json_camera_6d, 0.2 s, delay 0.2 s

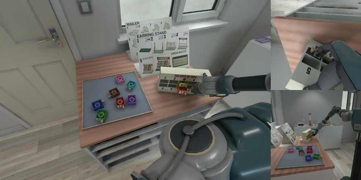R 385 -43 697, 31 -57 76, -1 80 61, 85, tips 15 -5 124, 24 95 126, 7 95 125, -9 40 66, -21 39 59. Base. Head -50 48. Camera 1421, 0 -67 -74
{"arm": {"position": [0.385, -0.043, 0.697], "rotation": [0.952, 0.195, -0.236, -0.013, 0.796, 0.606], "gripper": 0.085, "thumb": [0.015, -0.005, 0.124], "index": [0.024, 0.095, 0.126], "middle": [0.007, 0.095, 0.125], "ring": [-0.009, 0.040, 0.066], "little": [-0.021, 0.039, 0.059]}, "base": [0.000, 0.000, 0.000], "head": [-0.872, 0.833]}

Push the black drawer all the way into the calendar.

{"arm": {"position": [0.385, -0.045, 0.689], "rotation": [0.950, 0.202, -0.240, -0.025, 0.812, 0.583], "gripper": 0.068, "thumb": [0.016, 0.011, 0.127], "index": [0.024, 0.098, 0.125], "middle": [0.005, 0.100, 0.126], "ring": [-0.009, 0.040, 0.066], "little": [-0.021, 0.039, 0.059]}, "base": [0.000, 0.000, 0.001], "head": [-0.872, 0.833]}
